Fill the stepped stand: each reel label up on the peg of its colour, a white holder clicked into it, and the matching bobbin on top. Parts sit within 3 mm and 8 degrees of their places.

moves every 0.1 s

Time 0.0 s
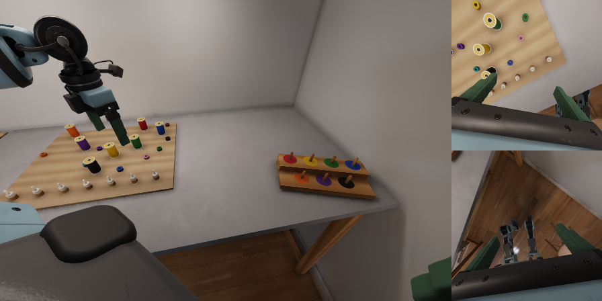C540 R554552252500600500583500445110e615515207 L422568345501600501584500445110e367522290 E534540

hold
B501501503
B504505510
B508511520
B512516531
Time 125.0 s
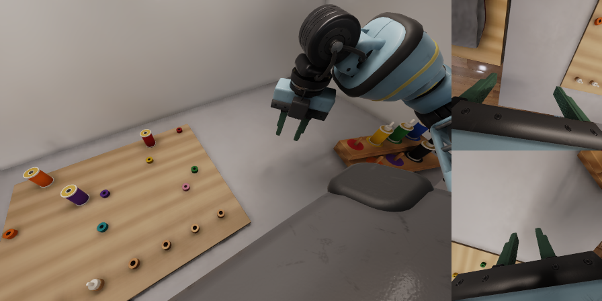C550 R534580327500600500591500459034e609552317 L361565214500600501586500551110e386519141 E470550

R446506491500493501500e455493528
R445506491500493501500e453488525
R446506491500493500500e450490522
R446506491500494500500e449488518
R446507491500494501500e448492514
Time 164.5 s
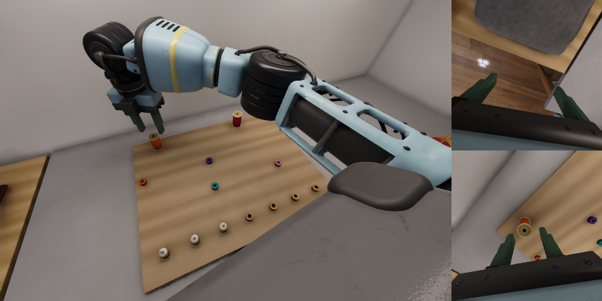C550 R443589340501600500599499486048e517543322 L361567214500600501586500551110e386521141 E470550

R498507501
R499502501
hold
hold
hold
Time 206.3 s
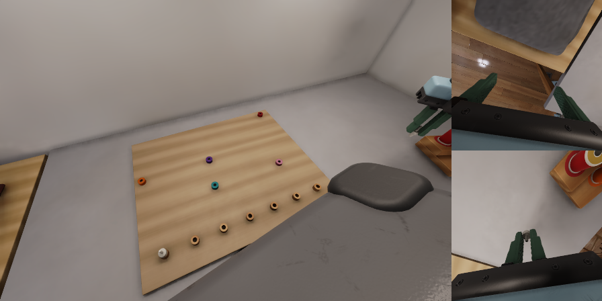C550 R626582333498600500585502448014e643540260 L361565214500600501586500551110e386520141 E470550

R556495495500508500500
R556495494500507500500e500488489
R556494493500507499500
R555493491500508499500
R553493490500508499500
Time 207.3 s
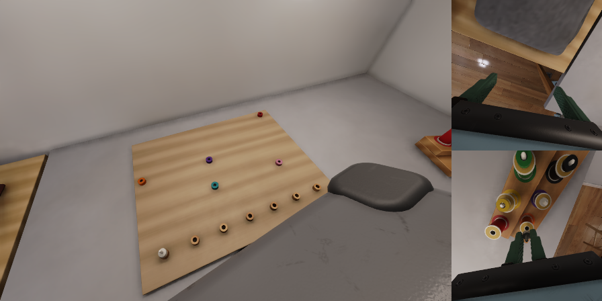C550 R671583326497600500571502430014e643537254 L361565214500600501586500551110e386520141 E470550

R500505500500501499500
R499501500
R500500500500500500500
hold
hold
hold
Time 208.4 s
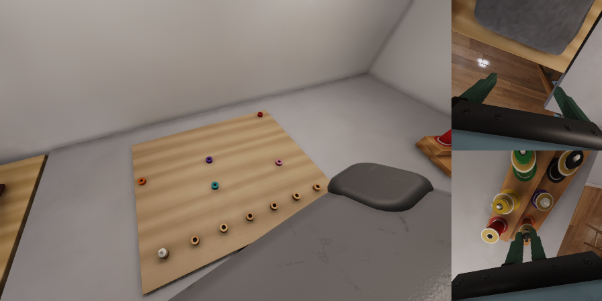C550 R671586326498600500571502430014e644538254 L361565214500600501586500551110e386520141 E470550

R500506500
R500506500
R500506500
R500507500
R500507500
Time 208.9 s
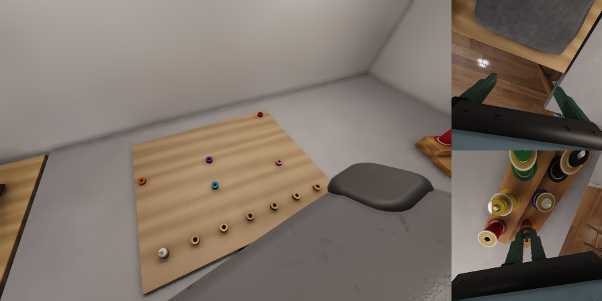C550 R671589326498600501571502430014e644538254 L361565214500600501586500551110e386520141 E470550

R500507500
R500507500
R500509500
R500511500
R501501500
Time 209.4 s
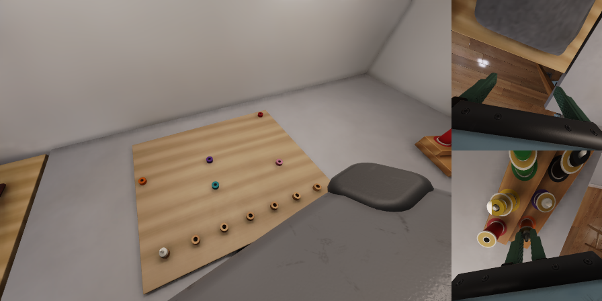C550 R671589326499600501571502430014e644538254 L361565214500600501586500551110e386520141 E470550

hold
R500501501
hold
hold
hold
R500501500500500500516
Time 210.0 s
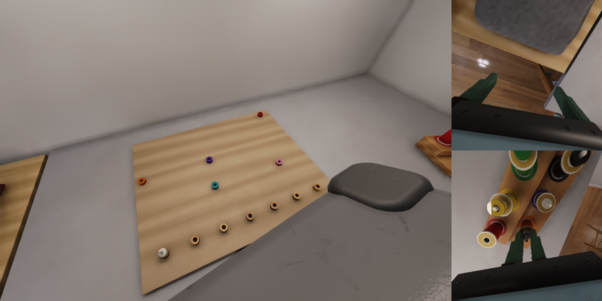C550 R671589326498600500571502430014e644538254 L361565214500600501586500551110e386520141 E470550

hold
hold
hold
R500493500
R500482500
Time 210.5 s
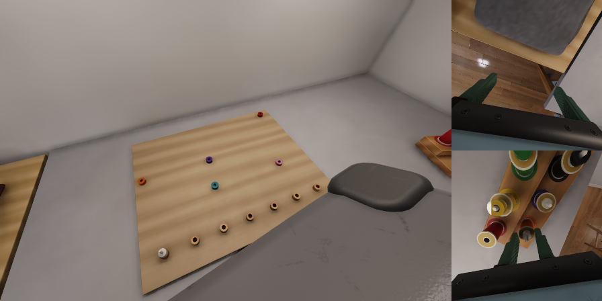C550 R671589326498600501571502430030e644538253 L361565214500600501586500551110e386520141 E470550

R498469500
R495458501500499500500
R486457503500497500500
R474466505500494500500e497478501
R461481507499492500500e496477496
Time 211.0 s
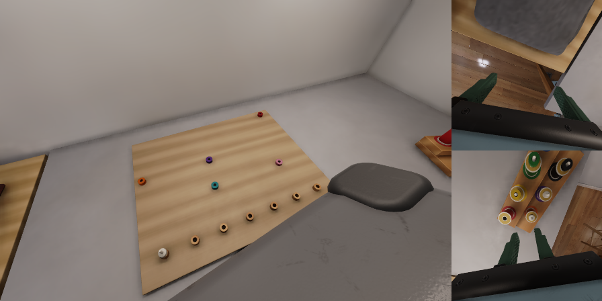C550 R665569327498600501574502433030e642530254 L361565214500600501586500551110e386520141 E470550

R451496507499492500500
R446506507500492500500
R445508506501493501500
R444508505500493501500
R444507504500492501500e500504509
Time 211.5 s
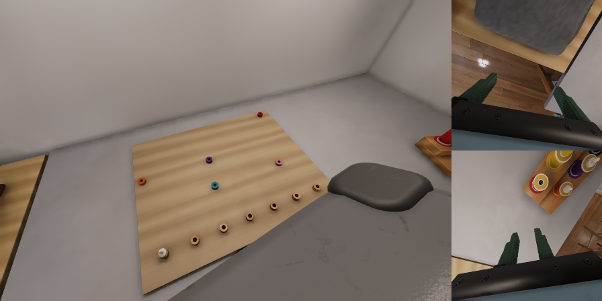C550 R637571330499600500583501444030e642526253 L361565214500600501586500551110e386520141 E470550

R444507504500492500500e500505513
R444506504501492500500e500506516
R444506503500492501500
R444506503500492501500
R444505502500492501500
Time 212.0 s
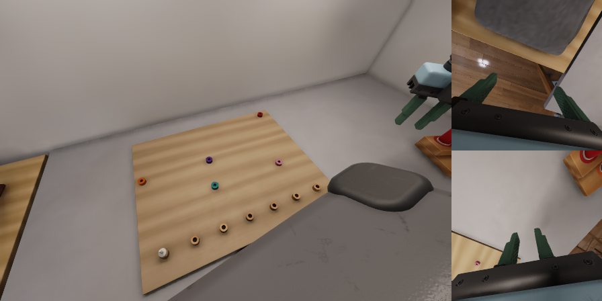C550 R606574331499600500591501458030e641529263 L361565214500600501586500551110e386520141 E470550

R443504501500492501500
R444504500500493500500e493513537
R444505499500493500500e490516541
R444504497500492501500e486517543
R444504495500492501500e481520546
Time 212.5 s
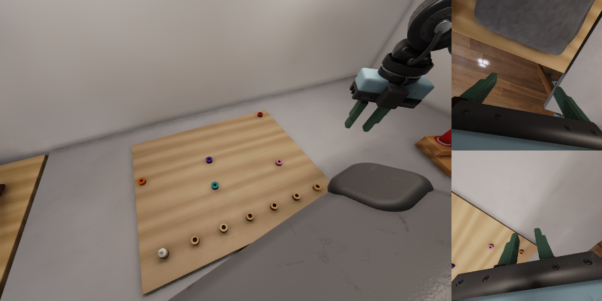C550 R576576330499600500596501471030e636535284 L361565214500600501586500551110e386520141 E470550

R444504493500492500500
R445504491500492500500
R445503489500492501500e466521547
R446503486500492501500e461518544
R447503483500493500500e453517543
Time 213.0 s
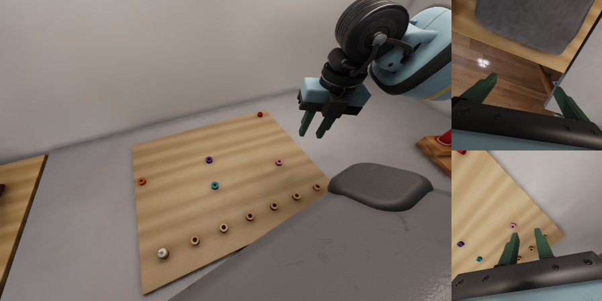C550 R546577325499600500599501486030e619547310 L361565214500600501586500551110e386520141 E470550

R447504481499493500500e451512539
R447503479500492501500e453499533
R449503476500492501500e452488528
R450503473500492500500e451486526
R451504471499492500500e447488522
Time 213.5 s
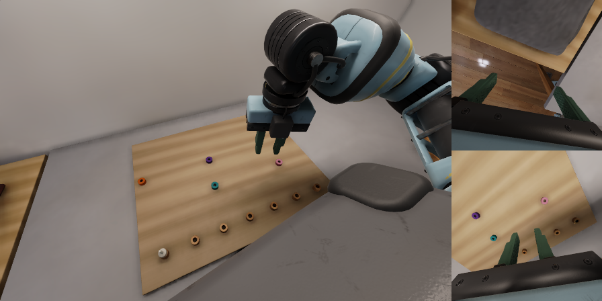C550 R519579312500600500600500500030e591546327 L361565214500600501586500551110e386520141 E470550

R453504469499492501500e445486516
R454503468500492501500e444486512
R456504466500492501500
R457505464499492501500
R458505464499492500500
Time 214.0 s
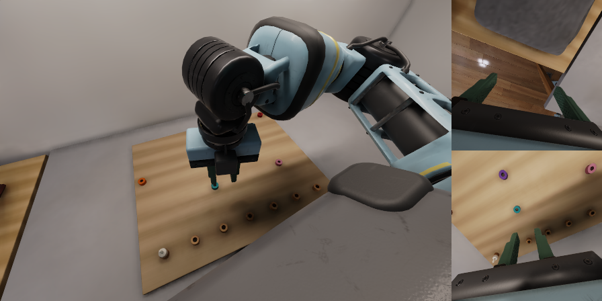C550 R494582295500600500599500515030e560542333 L361565214500600501586500551110e386521141 E470550

R458505462500492500500
R459506461500492501500e442497490
R461508460500493501500
R464511462500493500500
R468517465499492500500
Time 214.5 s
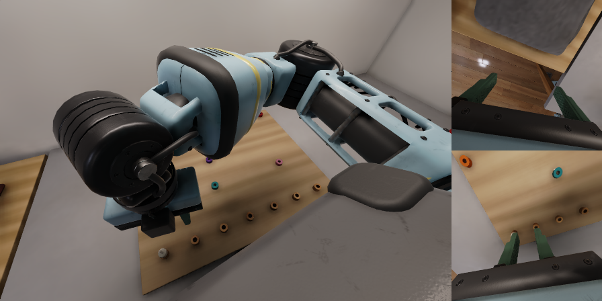C550 R473585273501600501596499529030e528542327 L361565214500600501586500551110e386520141 E470550

R476520474499493501500
R488519486500496501500
R496514494
R499507498
R500503500
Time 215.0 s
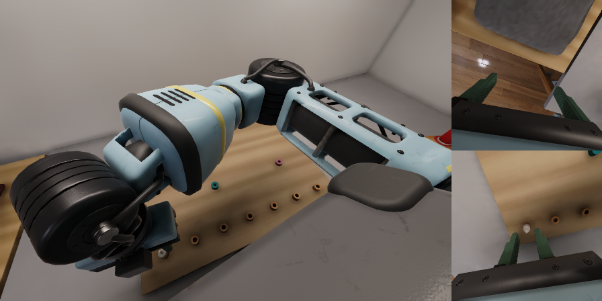C550 R466594266500600500594500535030e519546322 L361565214500600501586500551110e386520141 E470550

hold
hold
hold
R500507500
R500514500
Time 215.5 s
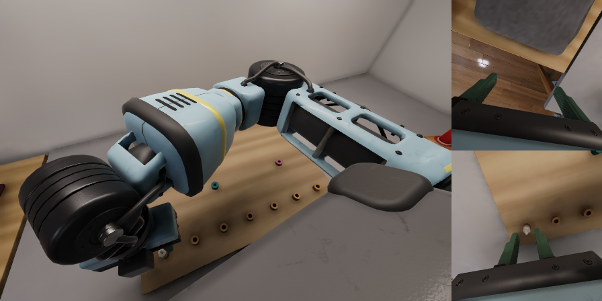C550 R466596266500600500594500535030e519547322 L361565214500600501586500551110e386520141 E470550

R500516500
R500514500
R500510500
R500505500
R500502500
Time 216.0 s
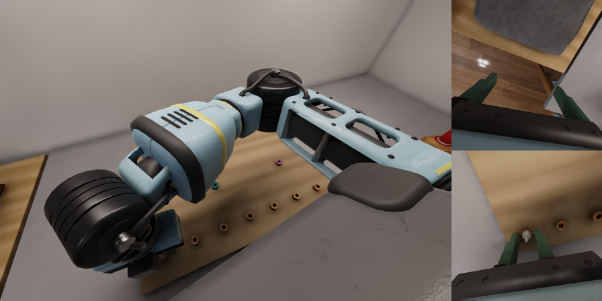C550 R466601266500600500594500535030e519551322 L361565214500600501586500551110e386520141 E470550

hold
R500500500500500500470
hold
hold
hold
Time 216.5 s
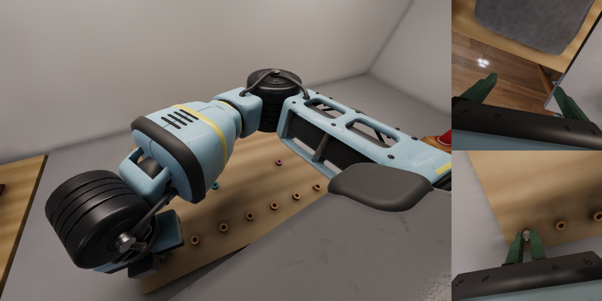C550 R466601266500600500594500535014e519551322 L361565214500600501586500551110e386520141 E470550

hold
hold
R500487500
R501476502
R508475510500502500500
R518481519500505500500
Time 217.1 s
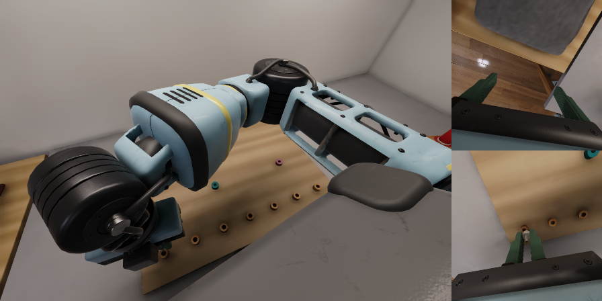C550 R469593269500600500595500533014e521547323 L361565214500600501586500551110e386521141 E470550

R528486529500507500500
R534490536500507500500
R538493539500507499500e555495517
R539494538500507499500e559495514
R540495537500507500500
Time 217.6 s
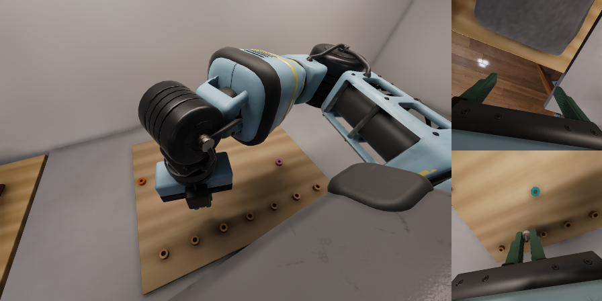C550 R488588288500600500598500520014e547544332 L361565214500600501586500551110e386520141 E470550

R540495537501507500500
R541495536501507499500
R542496535500507499500
R543496533500507500500
R545496532500507500500e560497484
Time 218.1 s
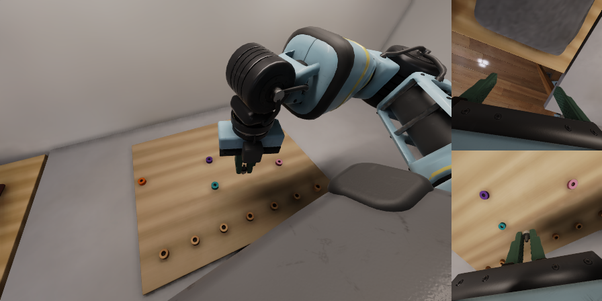C550 R510585307499600500600501507014e580545331 L361565214500600501586500551110e386520141 E470550

R546497530500507499500e557496480
R546496528500507499500e555497476
R547496527501508500500
R549497525501508500500
R550497522500507499500
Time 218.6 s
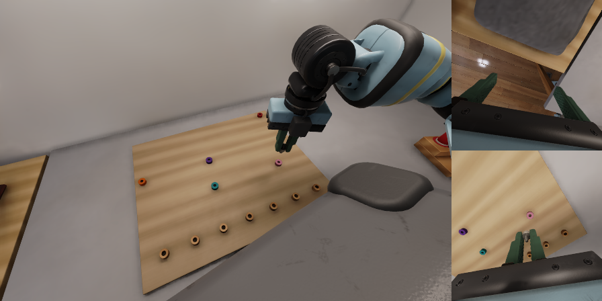C550 R536584322499600500600501493014e610544317 L361566214500600501586500551110e385521141 E470550

R551496520500507499500
R551497518500507499500
R552496517501507500500
R553496515501507500500
R553496513500507499500e526499462
